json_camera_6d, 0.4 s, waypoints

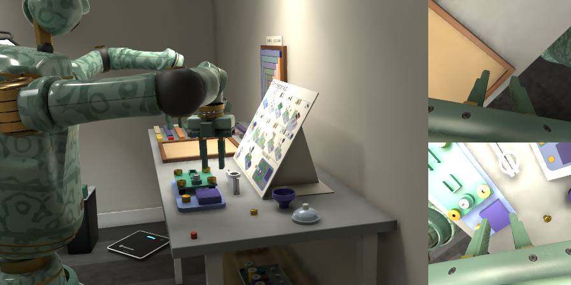R -2 53 1165, 5 97 22, 96 1 -26, 32. L -130 -58 1560, 6 97 22, -79 18 -58, 34. Base. Camera 414, -5 -97 -22
{"right": {"position": [-0.002, 0.053, 1.165], "rotation": [0.258, -0.226, 0.939, 0.965, 0.006, -0.263], "gripper": 0.032}, "left": {"position": [-0.130, -0.058, 1.560], "rotation": [0.604, 0.142, -0.784, -0.794, 0.183, -0.579], "gripper": 0.034}, "base": [0.000, 0.000, 0.000]}

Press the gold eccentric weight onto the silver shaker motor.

{"right": {"position": [0.064, 0.095, 1.109], "rotation": [0.746, -0.184, 0.640, 0.664, 0.126, -0.737], "gripper": 0.032}, "left": {"position": [-0.130, -0.058, 1.560], "rotation": [0.604, 0.143, -0.784, -0.794, 0.184, -0.579], "gripper": 0.034}, "base": [0.000, 0.000, 0.000]}
